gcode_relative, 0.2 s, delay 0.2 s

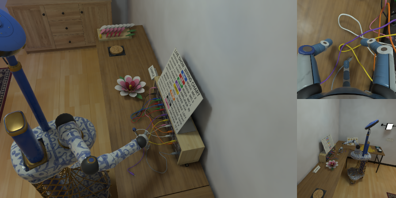R 494 -186 62, 36 47 -81, 87 -48 11, 80, tips 0 -48 147, 41 24 146, -42 24 146. Base. Camera 27 -902 1430, 38 56 -74, 86 -51 5

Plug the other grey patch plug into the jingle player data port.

G91 G1 X3.2 Y-5.7 Z-5.5 A0.0 B0.0 C0.0 S79.9
